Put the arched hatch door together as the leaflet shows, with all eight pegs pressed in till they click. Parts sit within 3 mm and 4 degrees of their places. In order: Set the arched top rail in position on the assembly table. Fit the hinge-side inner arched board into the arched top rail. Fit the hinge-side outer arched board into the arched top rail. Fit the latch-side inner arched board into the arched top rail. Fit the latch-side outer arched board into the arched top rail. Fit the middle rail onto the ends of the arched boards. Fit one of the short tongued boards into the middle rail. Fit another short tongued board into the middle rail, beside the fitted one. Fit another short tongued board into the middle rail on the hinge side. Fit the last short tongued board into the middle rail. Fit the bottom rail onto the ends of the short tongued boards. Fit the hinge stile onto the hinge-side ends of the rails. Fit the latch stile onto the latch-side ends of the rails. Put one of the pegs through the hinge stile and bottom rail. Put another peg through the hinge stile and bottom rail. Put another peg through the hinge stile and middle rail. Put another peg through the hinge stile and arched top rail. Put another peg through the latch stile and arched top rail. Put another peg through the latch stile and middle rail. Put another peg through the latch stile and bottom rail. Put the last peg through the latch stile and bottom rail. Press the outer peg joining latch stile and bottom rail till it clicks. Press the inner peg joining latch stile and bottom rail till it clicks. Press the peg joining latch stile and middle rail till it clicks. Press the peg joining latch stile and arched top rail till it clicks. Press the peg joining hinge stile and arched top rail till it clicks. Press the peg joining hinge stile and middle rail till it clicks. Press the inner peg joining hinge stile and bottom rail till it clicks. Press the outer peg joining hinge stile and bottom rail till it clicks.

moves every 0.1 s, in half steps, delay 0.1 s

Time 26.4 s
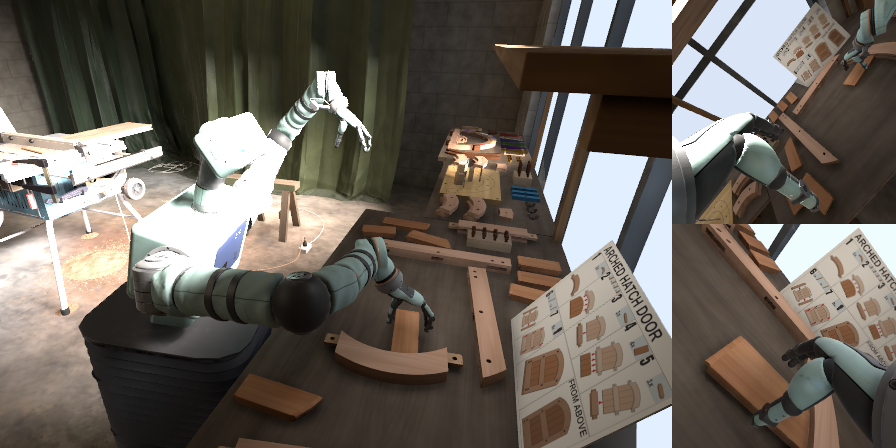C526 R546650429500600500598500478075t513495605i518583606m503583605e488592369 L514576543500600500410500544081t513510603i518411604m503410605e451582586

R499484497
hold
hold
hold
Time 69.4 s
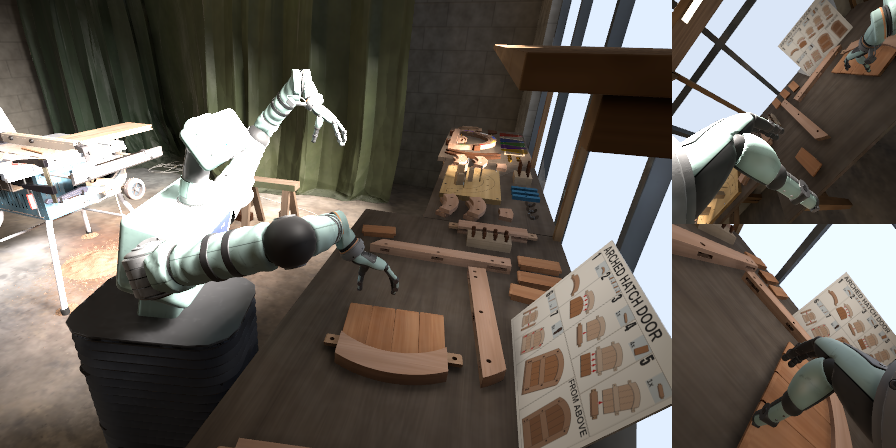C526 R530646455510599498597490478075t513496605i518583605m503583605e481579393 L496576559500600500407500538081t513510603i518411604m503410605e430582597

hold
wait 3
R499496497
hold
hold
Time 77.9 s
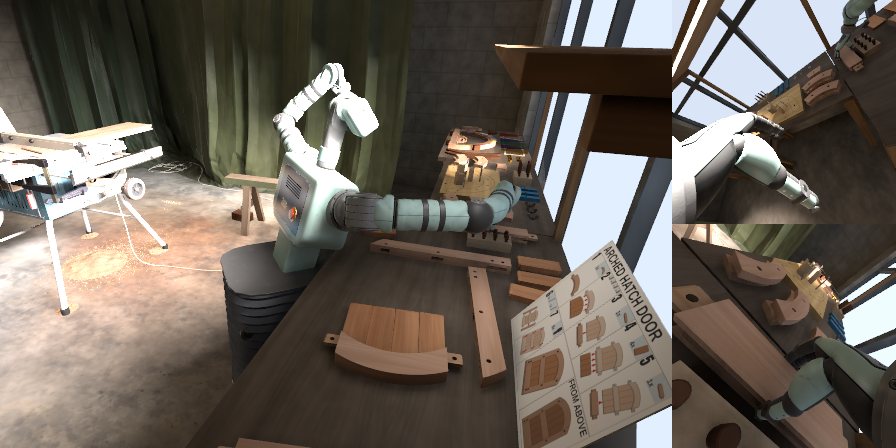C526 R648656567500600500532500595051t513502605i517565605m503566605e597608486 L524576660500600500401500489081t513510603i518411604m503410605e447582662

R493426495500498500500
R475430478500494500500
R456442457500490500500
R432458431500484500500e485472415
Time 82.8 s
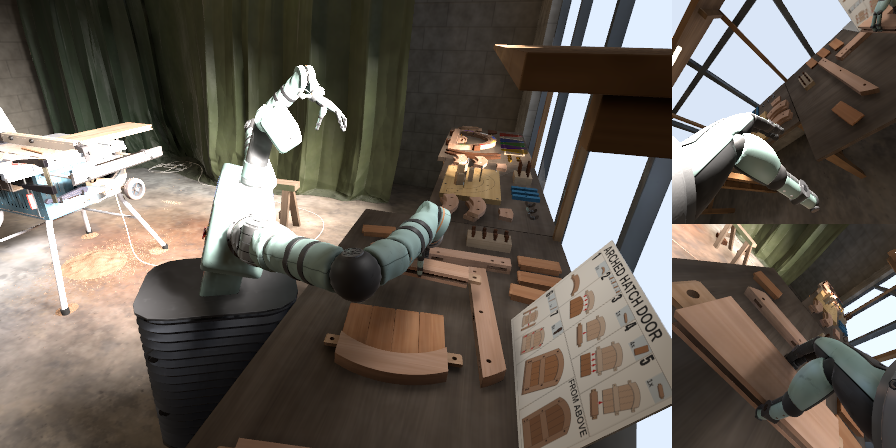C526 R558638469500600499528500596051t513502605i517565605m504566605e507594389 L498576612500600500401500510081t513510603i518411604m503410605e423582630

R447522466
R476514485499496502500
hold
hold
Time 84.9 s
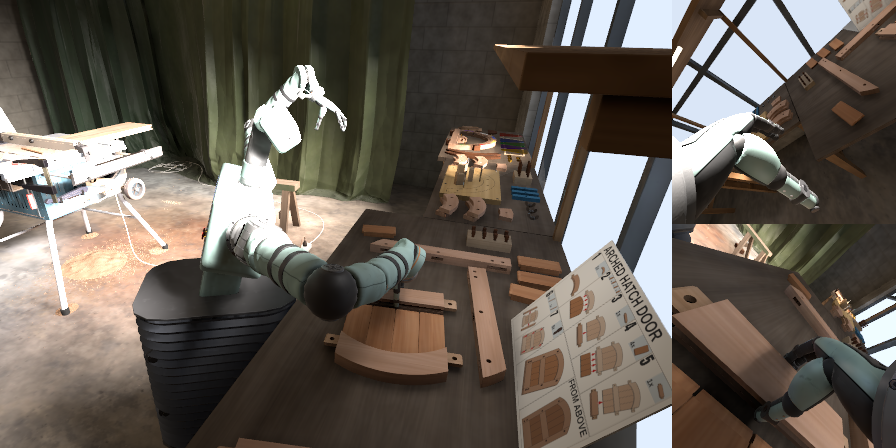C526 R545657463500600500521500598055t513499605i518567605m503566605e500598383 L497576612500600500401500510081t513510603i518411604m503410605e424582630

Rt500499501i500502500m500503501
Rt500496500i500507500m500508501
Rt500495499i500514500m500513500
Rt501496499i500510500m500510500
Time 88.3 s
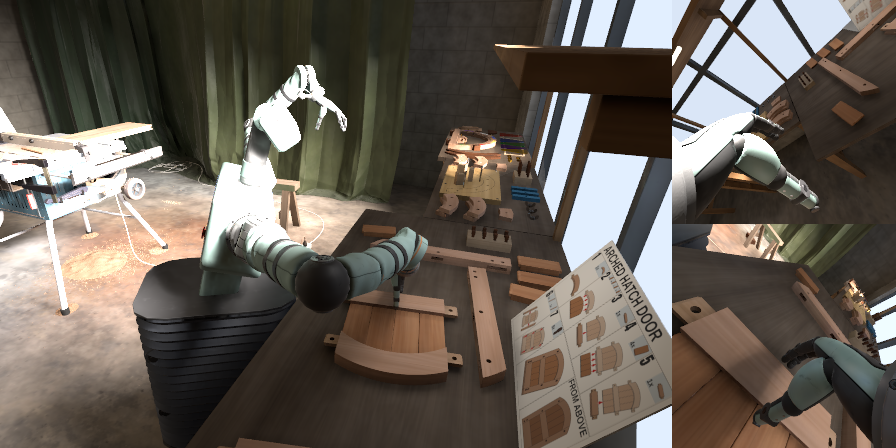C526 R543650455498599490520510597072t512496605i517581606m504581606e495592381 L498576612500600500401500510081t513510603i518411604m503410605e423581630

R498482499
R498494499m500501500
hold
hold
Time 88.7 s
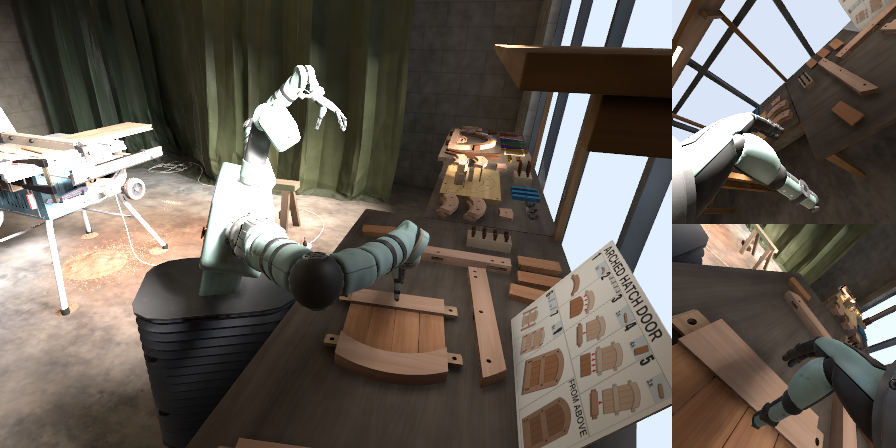C526 R543645455498600494520507598076t512495605i517583605m504583606e494591381 L497576612500600500401500510081t513510603i518411604m503410605e423581630

hold
hold
B507501505
B519504513
R506500502500500500500 B532506522
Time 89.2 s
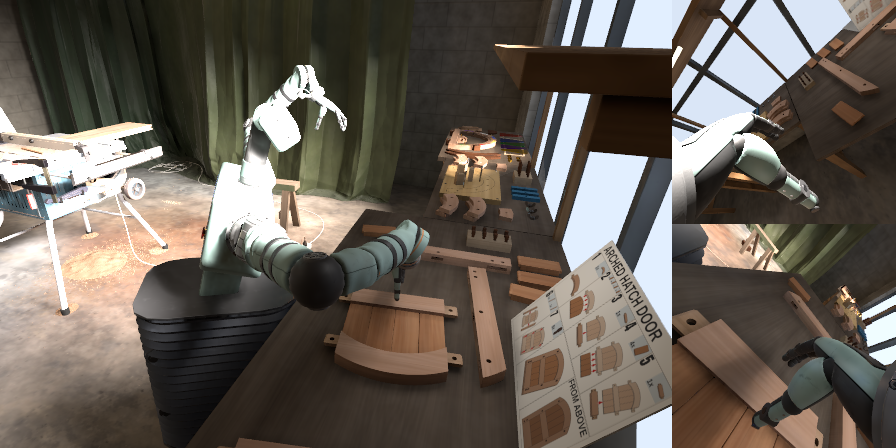C526 R544645456499600494520506598076t512495605i517583605m504583606e495591381 L497575612500600500400500510081t513510603i518411604m503410605e423581631

B543508530
B551510536
B555512538
B556512539
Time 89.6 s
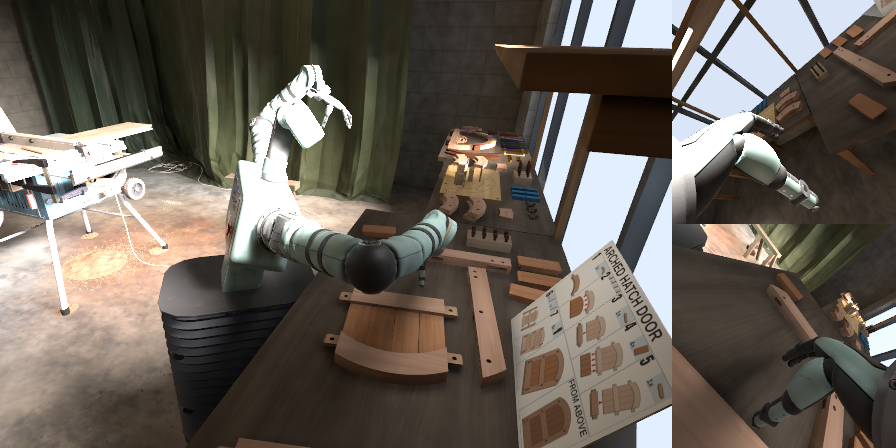C526 R565646474499600494511506599076t512495605i517583605m504583606e522591396 L505576626500600500400500501081t513510603i518411604m503410605e429581638

B553511537
B548510533
B539508527
B527505519
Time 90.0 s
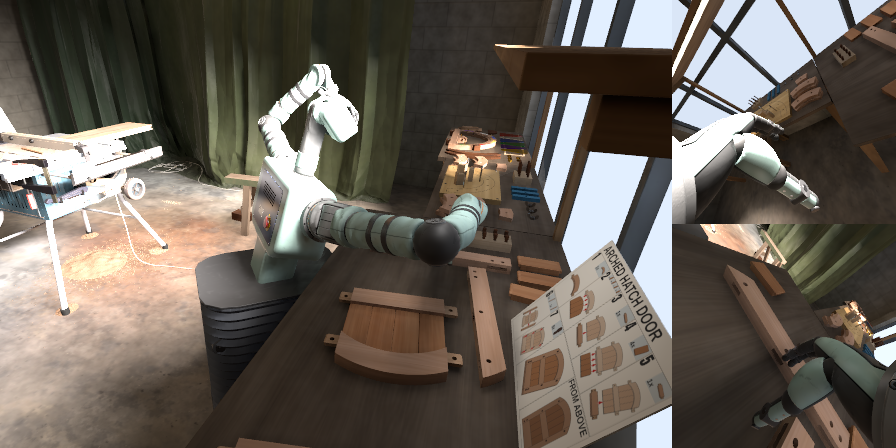C526 R588646501500600493500507600076t512495605i517583605m504583606e554591417 L511576645500600500400499490081t513510603i518411604m503410605e434581648

B514503510
hold
hold
R497498497
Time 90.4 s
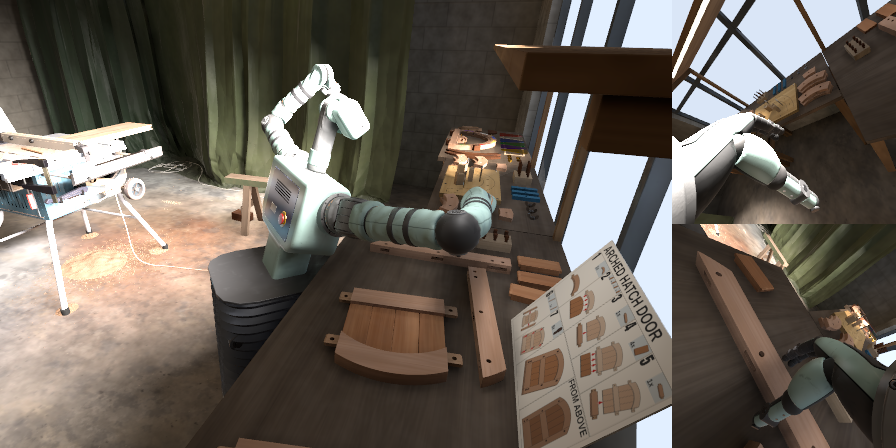C526 R595645510500600493496507600076t512495605i517583605m504583606e564590425 L513576651500600500401500486081t513510603i518411604m503410605e435581651

hold
hold
hold
hold
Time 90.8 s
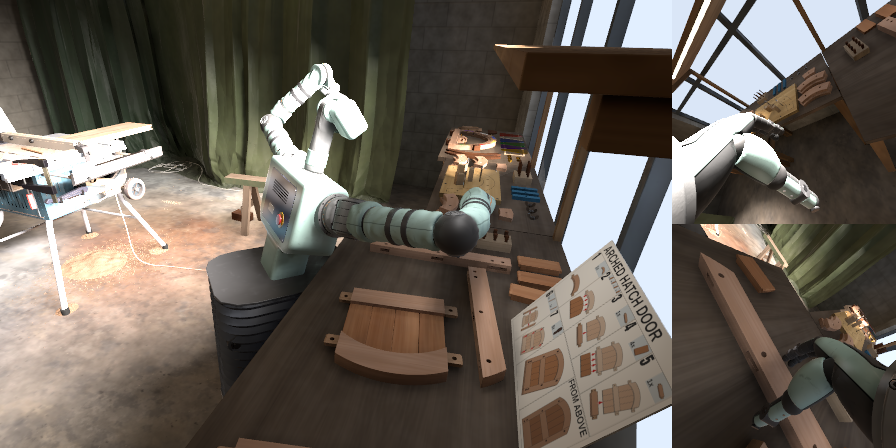C526 R595646510500600493496507600076t512495605i517583605m504583606e564591425 L513576651500600500401500486081t513510603i518411604m503410605e436581651

hold
hold
R503498499
R522494499500504500500
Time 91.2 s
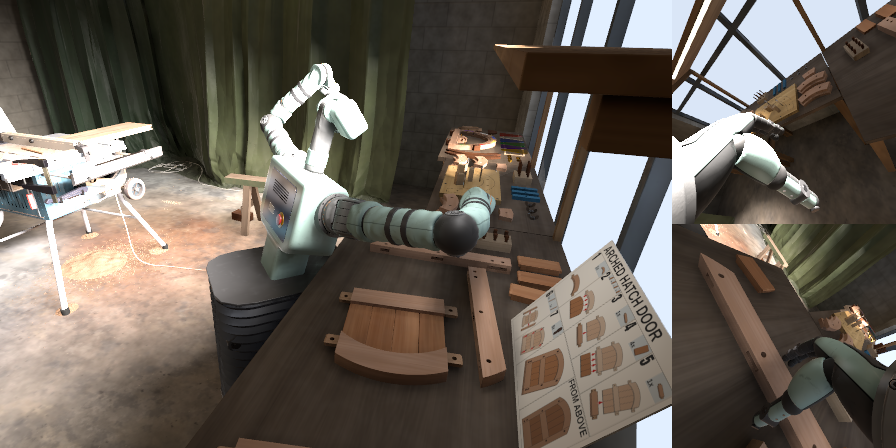C526 R594645510500600494496506600076t512495605i517583605m504583606e564591425 L512575651500600500401500486081t513510603i518411604m503410605e436581651

R548490499502508501500
R583488499503514499500
R614488499503520499500
R629490499505522498500
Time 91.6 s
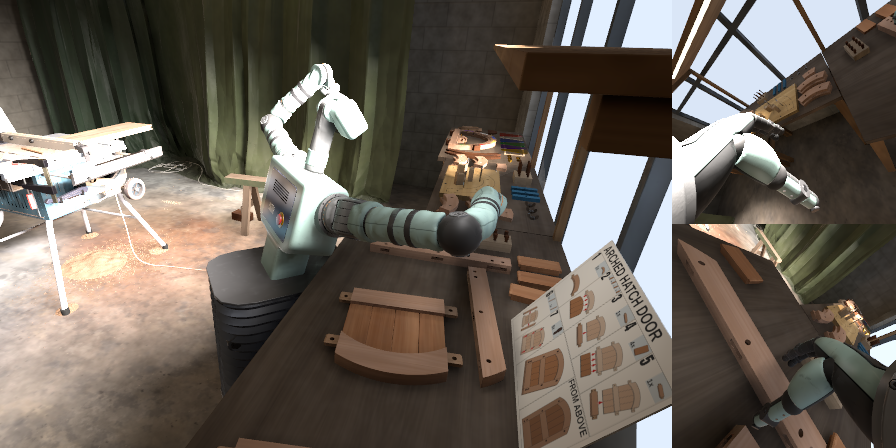C526 R605644510499600495503505600076t512495605i517583605m504583606e567593428 L512576651500600500401500486081t513510603i518411604m503410605e436581651

R633494501505524498500
R632500498503524497500
R629504499502524496500e547524573
R620512500502522496500e546524584
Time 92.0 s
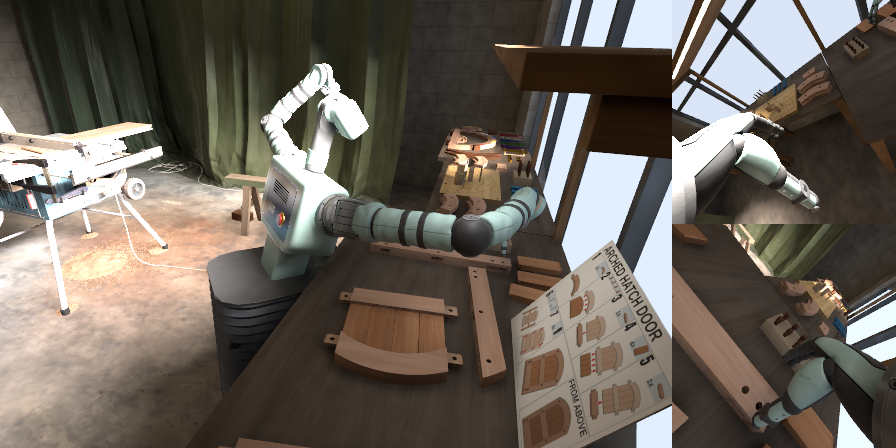C526 R634643510498600498519502598076t512495605i517583605m504583606e578599439 L513576651500600500401500486081t513510603i518411604m503410605e436581651

R605518500502518494500
R568518499502512494500
R530510500502508496500
R509502500
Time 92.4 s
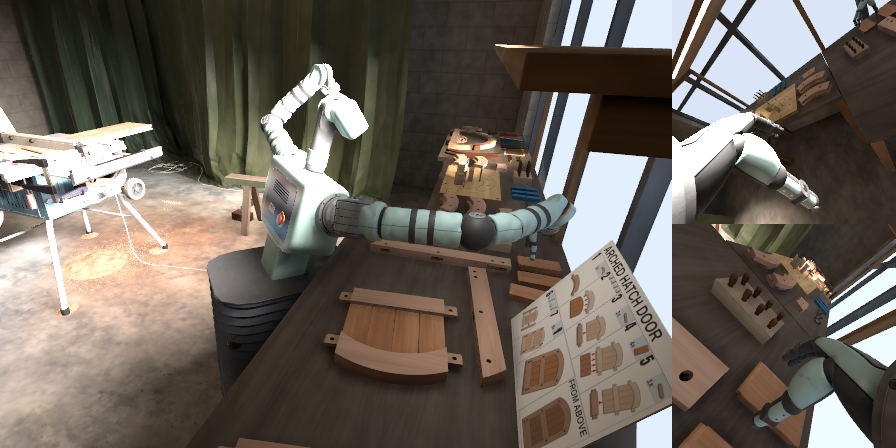C526 R656648510499600500532500595076t512495605i517583605m504583606e586604455 L513576651500600500401500486081t513510603i518411604m503410605e436581651

hold
hold
hold
hold
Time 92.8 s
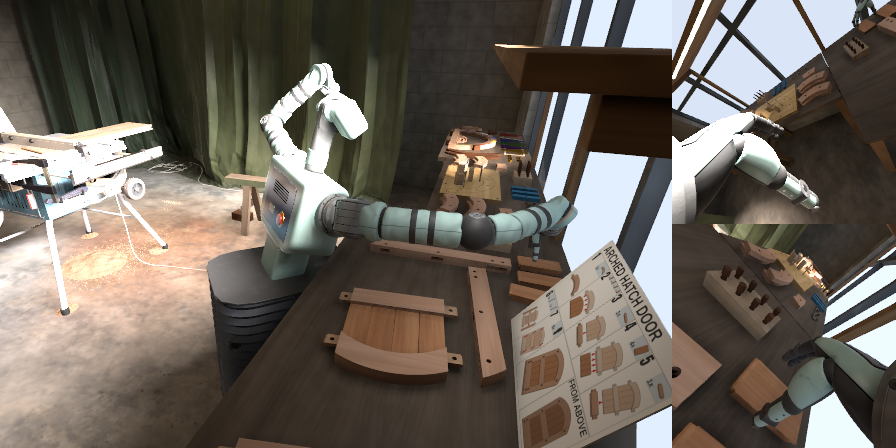C526 R658648510500600500534500594076t512495605i517583605m504583606e586605456 L512576651500600500401500486081t513510603i518411604m503410605e435581651

R499510497498498499500
R501524498t500502500i500498500m500498500
R500538500500498500500t500505500i500496500m500496500
R498546499i500496500m500496500
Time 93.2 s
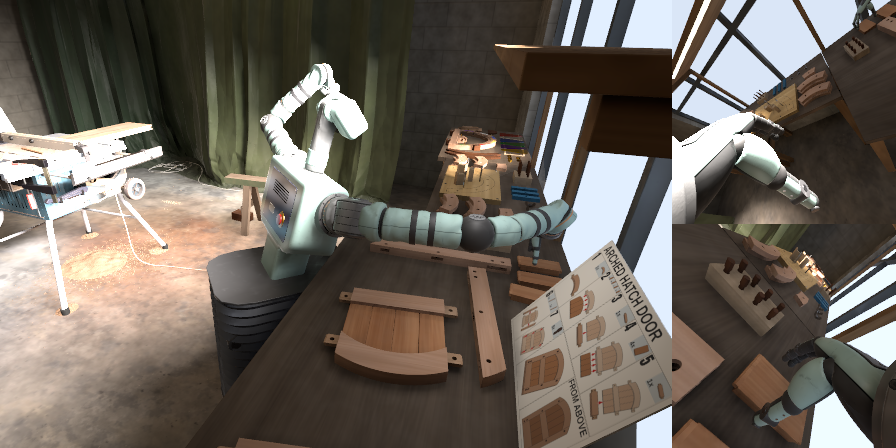C526 R658652510500600500533500595073t512496605i517582606m504582606e587606457 L512576651500600500401500486081t513510603i518411604m503410605e435581651

R498532499t500504500i500496500m500496500
R496514498t500504500i500496500m500495500
R496502498t500504500i500496500m500495500
Rt500504500i500496500m500495500
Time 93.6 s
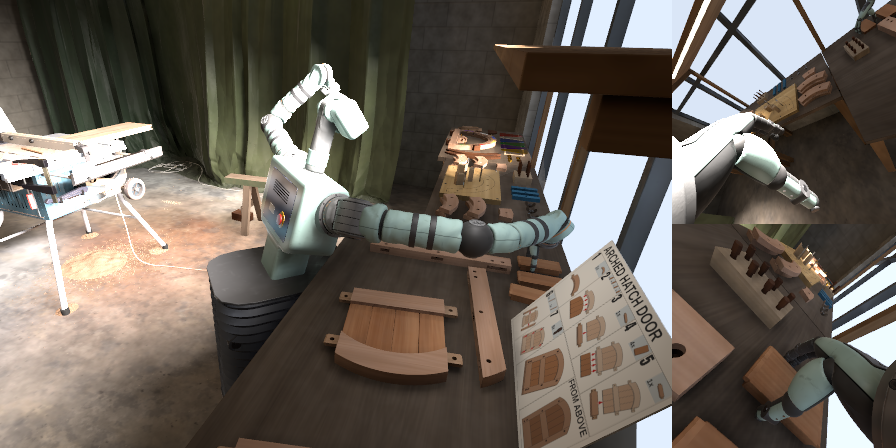C526 R658659510500600500532500595062t512502605i517576606m504577605e587610457 L513576651500600500401500486081t513510603i518411604m503410605e436581651

Rt500504500i501496500m500495500
Rt500504500i501496500m500495500
Ri500498500m500499500
Rt501516499i499491500m500496499
Rt502528497i499484499m500492499
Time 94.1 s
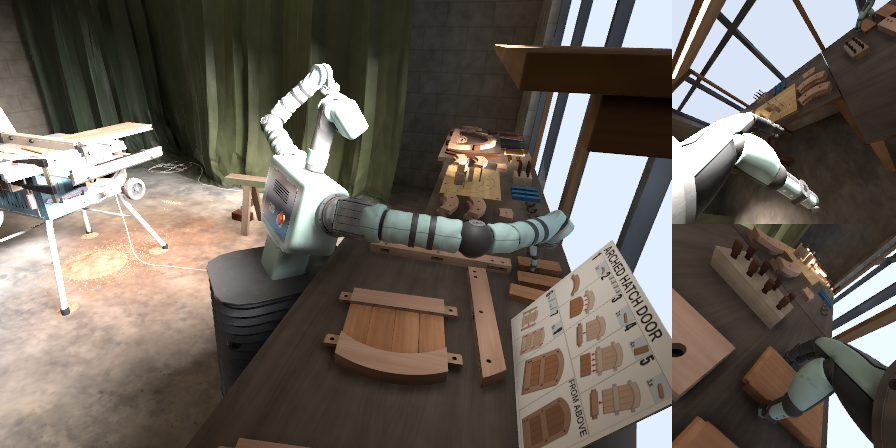C526 R658659510500600500532500595056t513505605i518573605m504573606e587610457 L513576651500600500401500486081t513510603i518411604m503410605e435581651

Rt502531495i500481498m500490498
Rt502531494i500479497m500487498
hold
hold
Rm500488498
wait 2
R498482499
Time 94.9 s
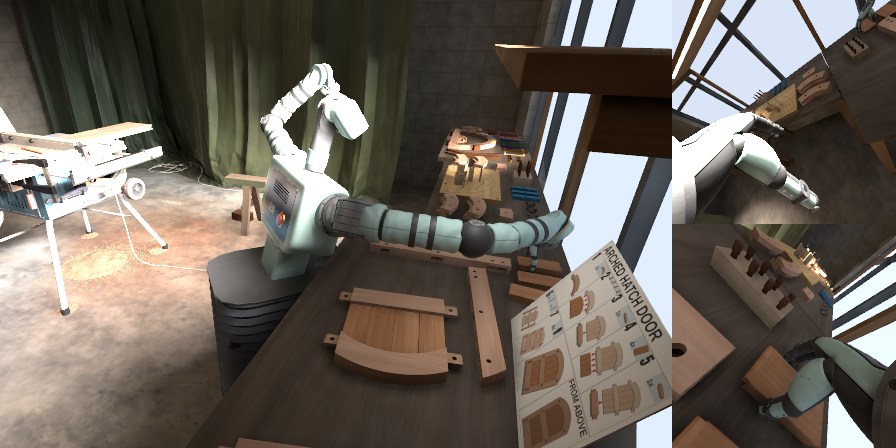C526 R658659510500600500532500595054t513506605i518572605m504572605e587610457 L513576651500600500401500486081t513510603i518411604m503410605e435581651

R498464499
R496444500
R490430502500504500500
R474432509500520500500e489456471
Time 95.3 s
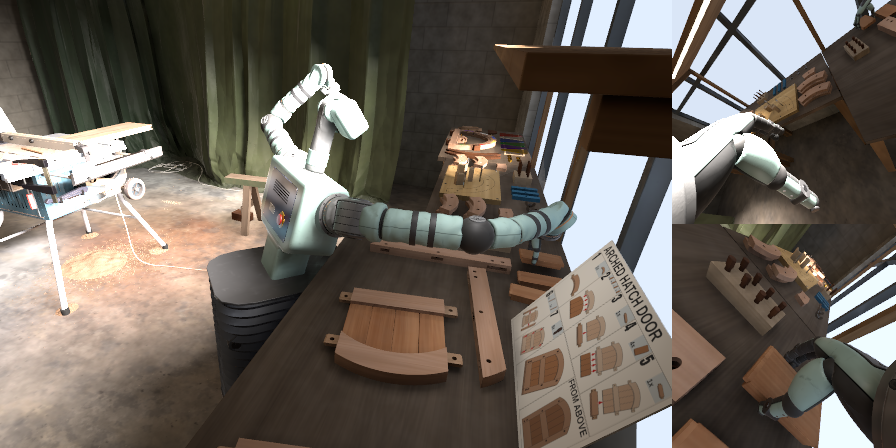C526 R658650510500600500533500594054t513506605i518572605m504572605e587607457 L513576651500600500401500486081t513510603i518411604m503410605e435581651

R458442517500536500500e479448454
R439456524500550500500
R431466529500556500500
R433476530502554501500
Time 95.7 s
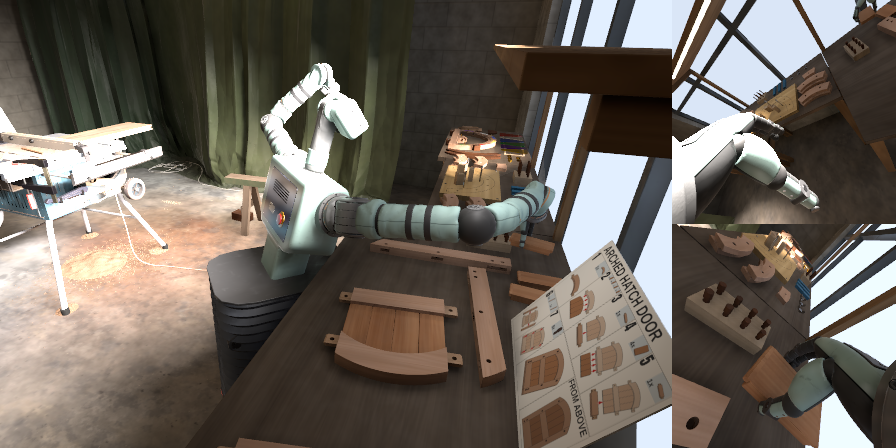C526 R646639515500600499564501577054t513506605i518572605m504572605e580594445 L512576651500600500401500486081t513510603i518411604m503410605e435581651

R443482525502546501500
R465490515502528501500
R487494505502512501500
R496496500
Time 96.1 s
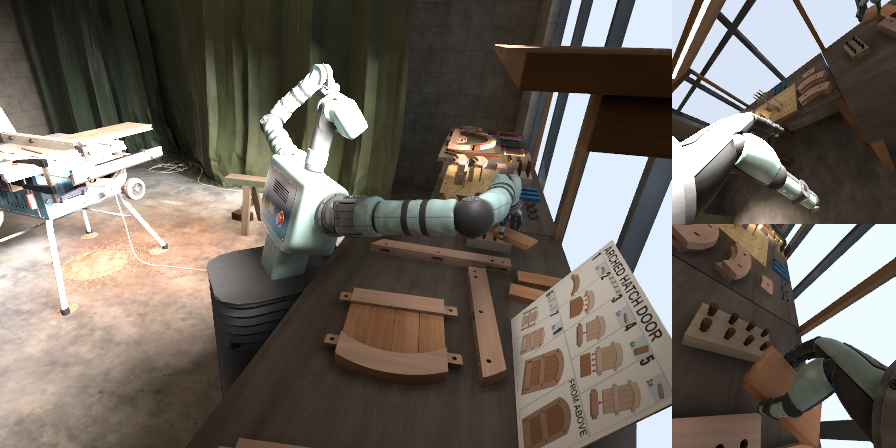C526 R638637519501600500579500561054t513506605i518572605m504572605e578590443 L512576651500600500401500486081t513510603i518411604m503410605e435581651

hold
hold
hold
B497501498
B488503492
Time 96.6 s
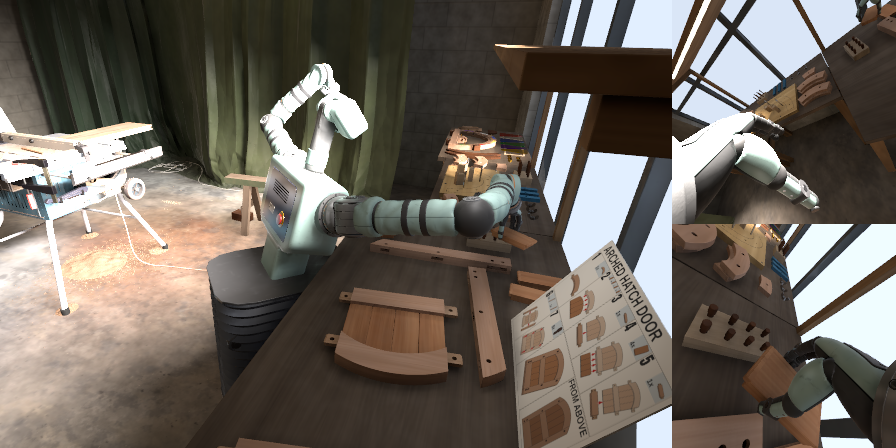C526 R638637519500600500580500560054t513506605i518572605m504572605e578589443 L513576651500600500401500486081t513510603i518411604m503410605e435581651

B475506483
B463509474
B453512467
B445515462
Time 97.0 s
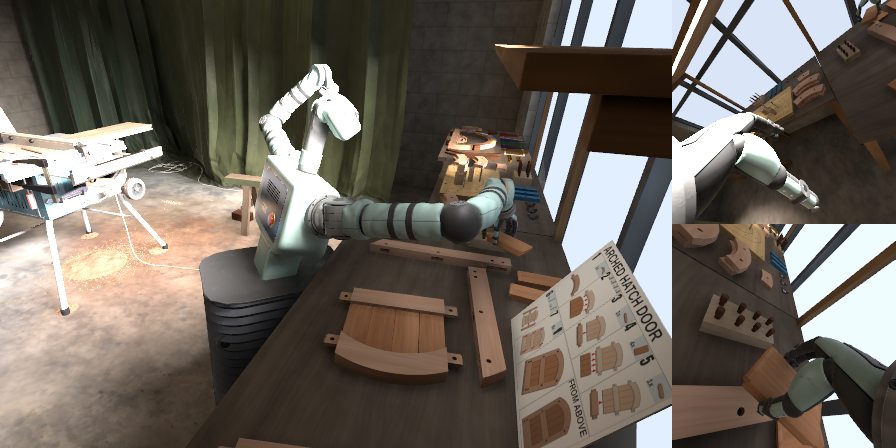C526 R629638509500600500583500556054t513506605i518572605m504572605e564589435 L510576646499600500400499491081t513510603i518411604m503410605e431581650

Rt501531494 B441516459
B441516459
B444515461
B450514464
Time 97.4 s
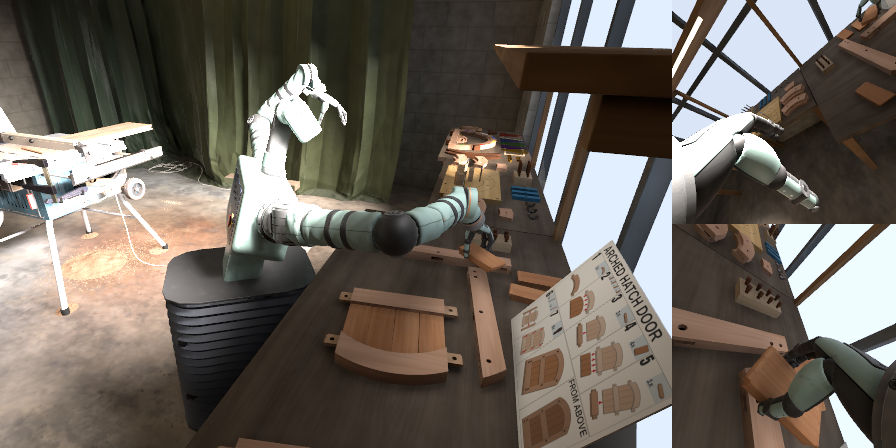C526 R599637485500600500589500546054t513506605i518572605m504573605e527589420 L497575636500600500400500503081t513510603i518411604m503410605e422581649

B458511470
R502498501 B469508478
B481505487
hold
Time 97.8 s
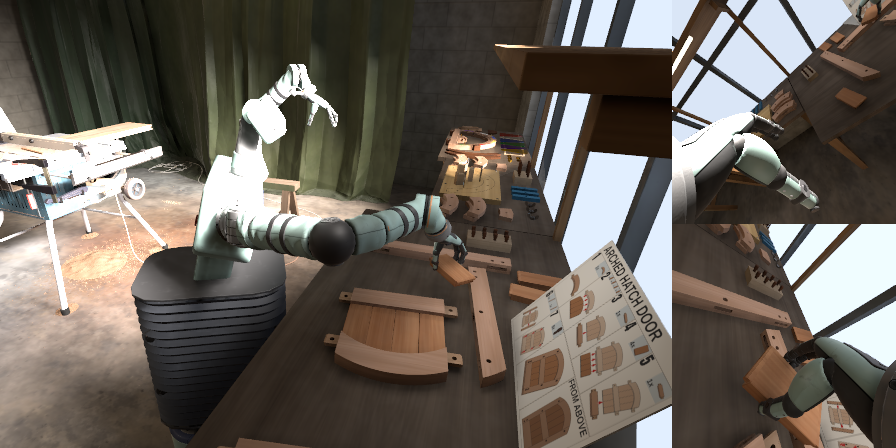C526 R574636469500600500593500537054t513506605i518572605m504573605e496590412 L488575629500600500401500513081t513510603i518411604m503410605e415581650

hold
hold
hold
hold
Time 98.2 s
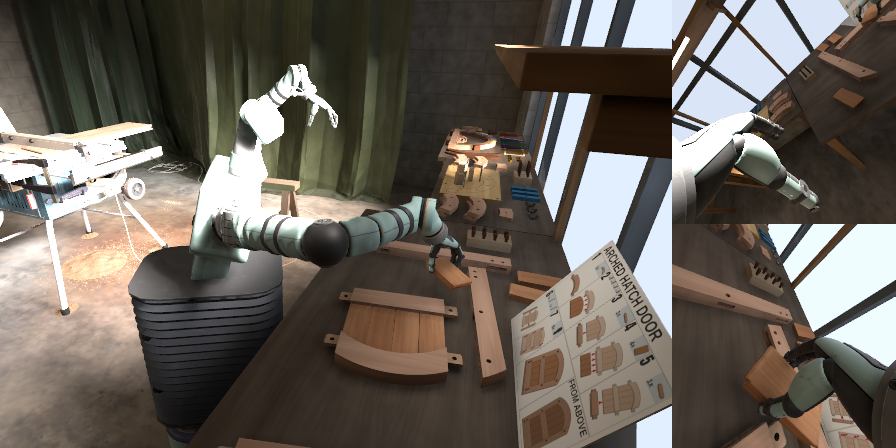C526 R575638468500600500593500537054t513506605i518572605m504573605e496590412 L490576629499600500401499513081t513510603i518411604m503410605e415581650

hold
hold
hold
hold
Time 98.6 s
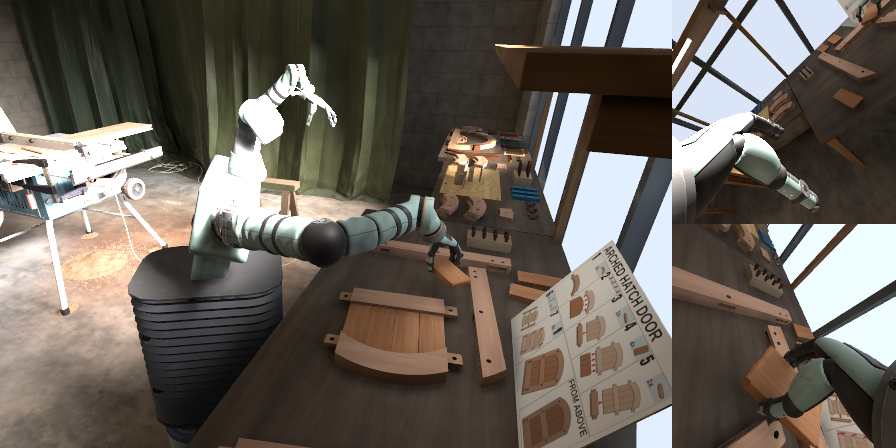C526 R574637468500600500593500537054t512506605i518572605m504573605e496589411 L488575629500600500401500513081t513510603i518411604m503410605e414581650

hold
R486498507500510500500
R474502519500524500500
R458510536500540500500
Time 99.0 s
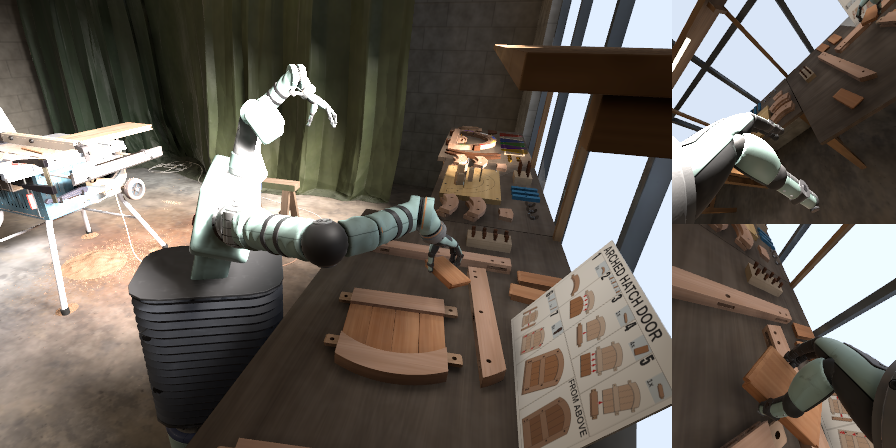C526 R574637469500600500594500534054t512506605i518572605m504573605e496589411 L488576629500600500401500513081t513510603i518411604m503410605e414581650

R445514546500554500500
R442522549500558500500
R448530545500554500500
R464530532500538500500
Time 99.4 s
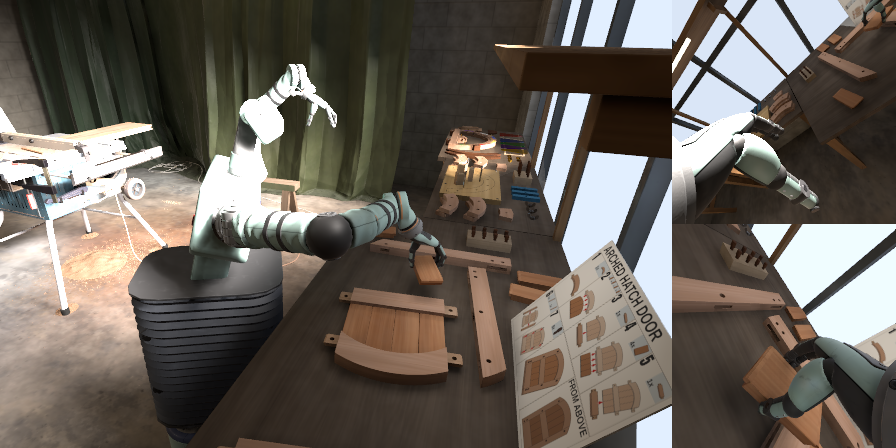C526 R563641478500600500600500498054t512506605i518572605m504573605e499587415 L488576629500600500401500513081t513510603i518411604m503410605e414581650

R479522517500520500500
R489510504500508500500
hold
hold
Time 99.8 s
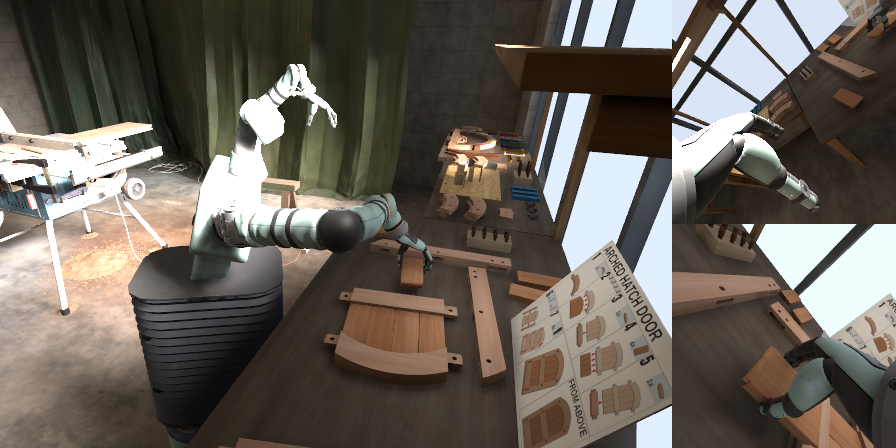C526 R558647483500600500598500479054t512506605i518572605m504573605e503587420 L488576629500600500401500513081t513510603i518411604m503410605e414581650

hold
hold
R496510505
R495526507499502502500
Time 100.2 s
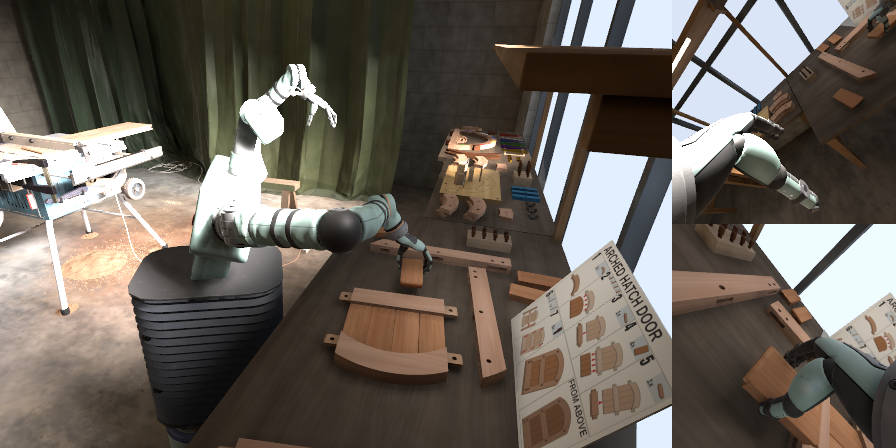C526 R558647483500600500598500479054t512506605i518572605m504573605e503587421 L488576629500600500401500513081t513510603i518411604m503410605e414581650

R497538503
R497546501
R496538498
R496522498
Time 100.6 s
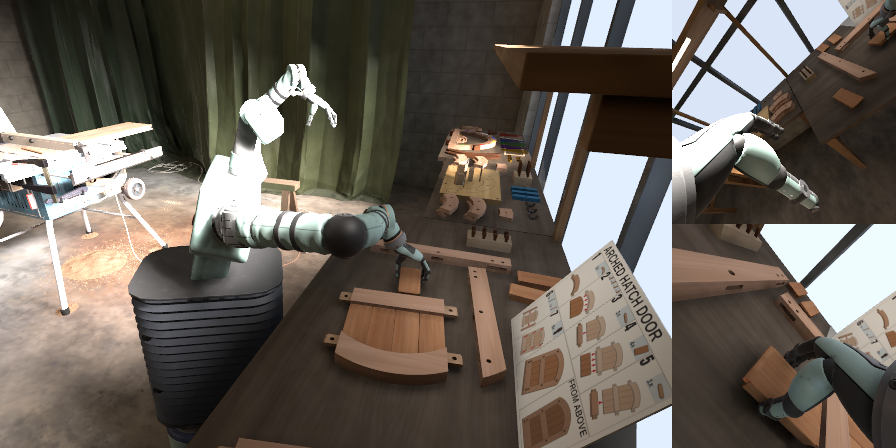C526 R557657484499600500598501478054t512506605i518572605m504573605e506591422 L488576629500600500401500513081t513510603i518411604m503410605e414581650

R495510496
R495502491
R496498485
R495498481
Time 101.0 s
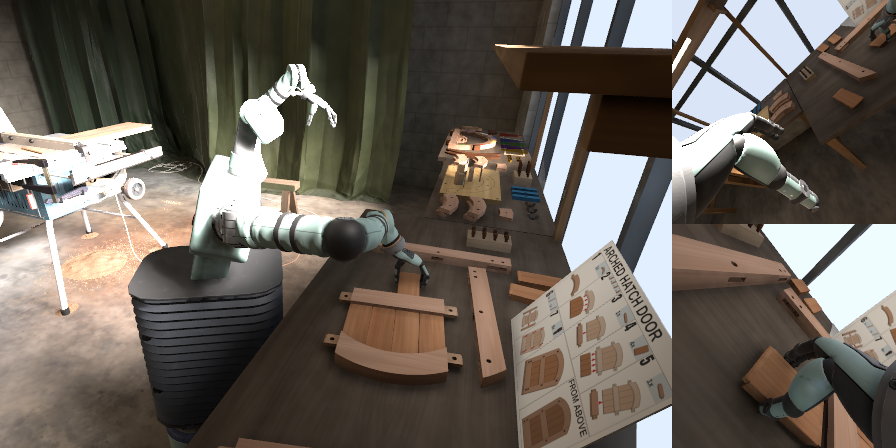C526 R557659483499600500598500478054t512506605i518572605m504573605e506593422 L488576629500600500401500513081t513510603i518411604m503410605e414581650

R496498483
R498500490t501524497i499485499m500491499
Rt500508500i500495500m500497500
Rt500499500i500501500m500501500
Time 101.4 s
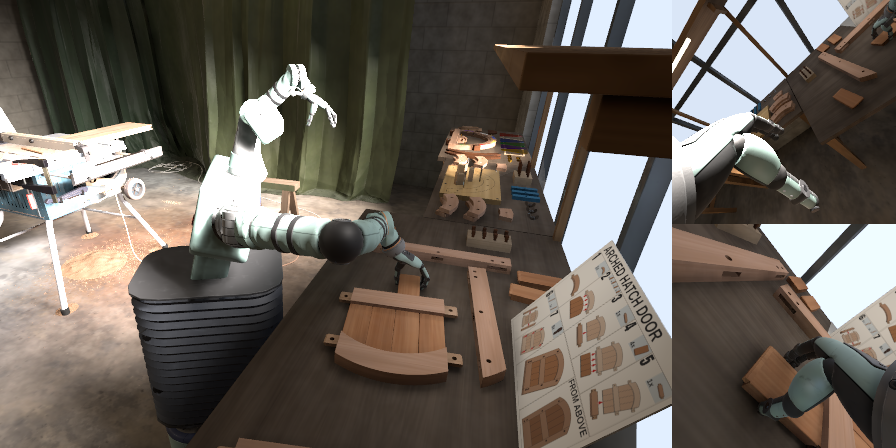C526 R557659480500600500598500478055t512506605i518572605m504573605e504593420 L488576629500600500401500513081t513510603i518411604m503410605e414581650

Rt500499500i500501500m500501500
Rt500499500i500502500m500502500
Rt500498500i500502500m500502500
Rt500494500i500505500m500505500
Rt500492500i500508500m500508500
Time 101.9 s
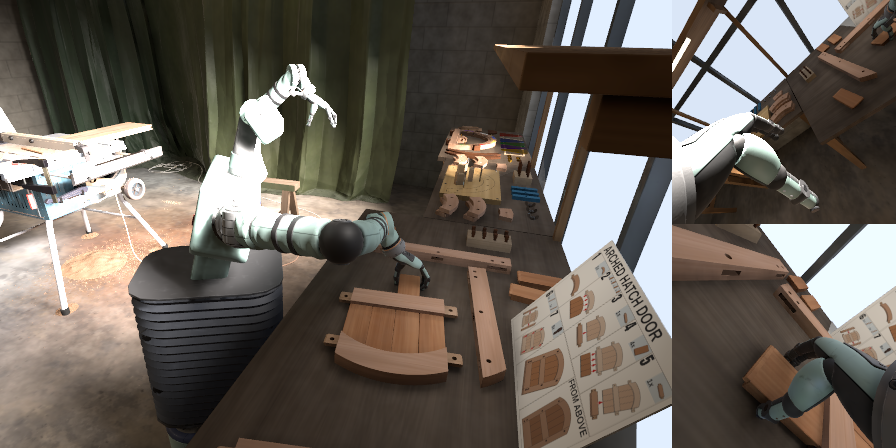C526 R557659480499600500598501478061t512502605i518575605m504576605e504593420 L488576629500600500401500513081t513510603i518411604m503410605e414581650

Rt500495500i500505500m500505500
hold
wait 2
R498474499
R497450501501498498500t500499500i500502500m500502500
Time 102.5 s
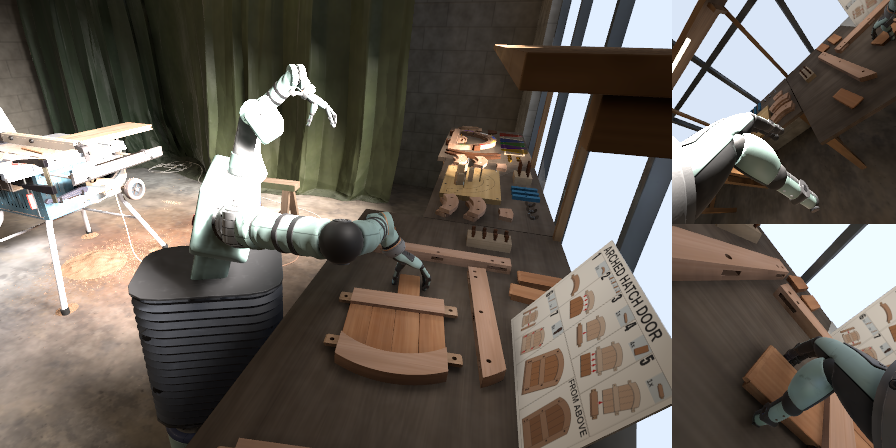C526 R557659480499600500598501478073t512496605i518581605m504581606e504593420 L488576629500600500401500513081t513510603i518411604m503410605e414581650

R494432513501492498500e493468501
R489428530500484500500e498466510
R484446563500466500500
R478472591500450500500
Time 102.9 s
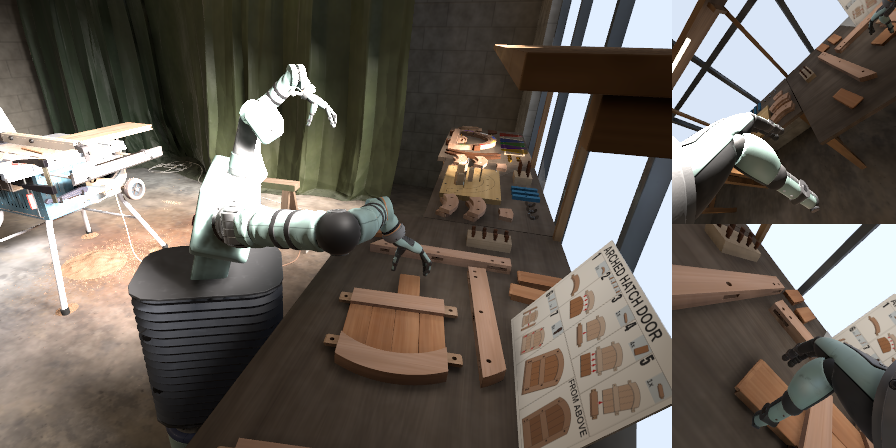C526 R556647484500600500599500484076t512495605i518583605m504583606e502587420 L488576629500600500401500513081t513510603i518411604m503410605e414581650

R475488607500442500500
R473494612500438500500
R472498614500436500500
R470498614502436501500
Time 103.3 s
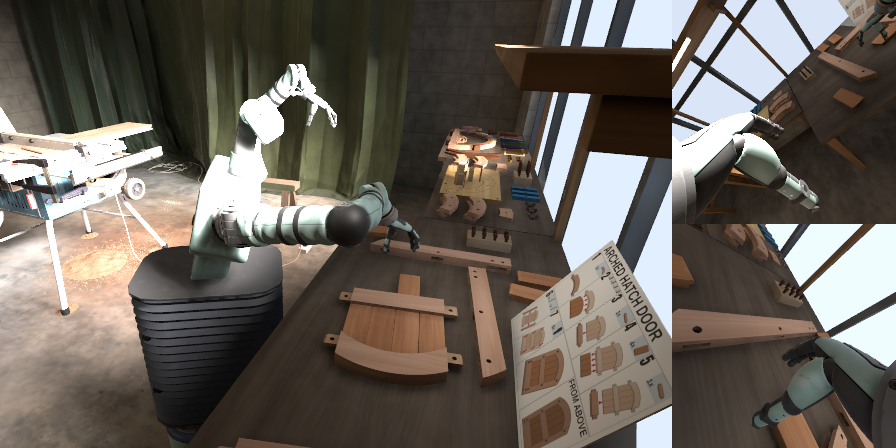C526 R551643506500600499597500526076t512495605i518583605m504583606e508588428 L488576629500600500401500513081t513510603i518411604m503410605e414581650

R471498612503436499500e531520564
R473498612503436499500
R472498614502438501500
R472500614502438501500
